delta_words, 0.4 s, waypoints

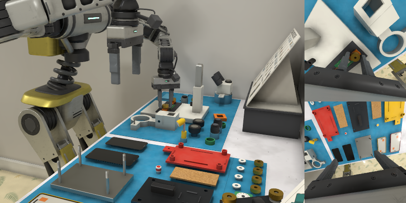R -63 174 796, 0 100 0, -36 0 -93, 110. L 59 412 1294, 0 100 0, -98 0 -20, 34. Base. Camera 1211, 0 30 96, 100 -1 0

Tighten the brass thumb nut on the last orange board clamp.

R right 0 L near 1 ccw 56 B500500500
